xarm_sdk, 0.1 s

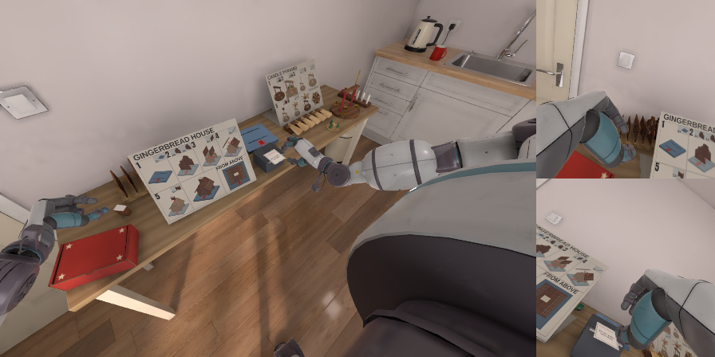R 601 -487 937, 76 7 -65, 64 3 76, 32, tips 21 30 153, 29 83 155, 6 82 155. L 677 176 1028, 41 -65 -64, -90 -39 -19, 14, tips 21 -34 153, 23 -82 155, 9 -55 93. Base. Camera 135 -46 1508, 53 -38 -76, -58 -81 0
right.set_servo_cartesian([601.0, -487.0, 936.9, 130.2, -1.2, 94.0])
right.set_gripper_position(227)
right.move_thumb(21.5, 30.2, 152.9)
right.move_index(29.5, 82.6, 154.6)
right.move_middle(5.9, 82.1, 154.6)
left.set_servo_cartesian([677.0, 176.5, 1028.0, -163.7, -48.1, -79.1])
left.set_gripper_position(100)
left.move_thumb(21.3, -34.1, 153.4)
left.move_index(23.3, -82.3, 155.0)
left.move_middle(8.7, -54.5, 93.2)
base.move(0.0, 0.0, 0.0)

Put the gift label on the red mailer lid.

right.set_servo_cartesian([601.2, -493.4, 935.8, 130.6, -0.3, 94.4])
right.set_gripper_position(176)
right.move_thumb(21.5, 37.2, 151.9)
right.move_index(29.5, 79.6, 153.6)
right.move_middle(5.9, 80.1, 153.6)
left.set_servo_cartesian([677.1, 176.6, 1028.2, -163.7, -48.1, -79.1])
left.set_gripper_position(96)
left.move_thumb(21.4, -34.1, 153.5)
left.move_index(23.4, -81.5, 154.4)
left.move_middle(8.7, -54.6, 93.3)
base.move(0.0, 0.1, 0.0)
